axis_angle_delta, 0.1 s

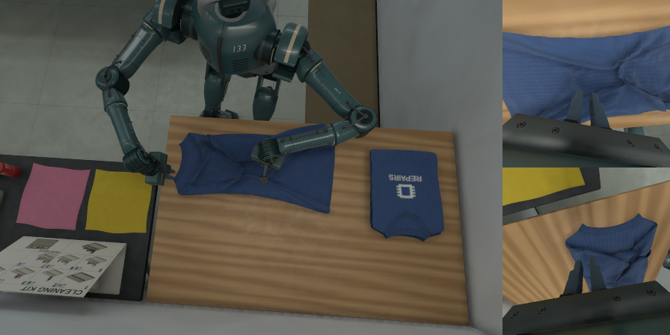R 552 -60 916, -8 25 -97, -96 -29 0, 14. L 388 261 909, 0 0 -100, -5 -100 0, 14. Base. Camera 646 311 2018, -20 -9 -98, -36 93 -1

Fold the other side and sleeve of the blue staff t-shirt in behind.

right position: -0.1 0.1 0.0; rotation: 0.60 0.19 0.77 0.1
left position: 0.0 0.0 0.0; rotation: 0.32 0.33 0.89 0.1
base: 0.0 0.1 0.1
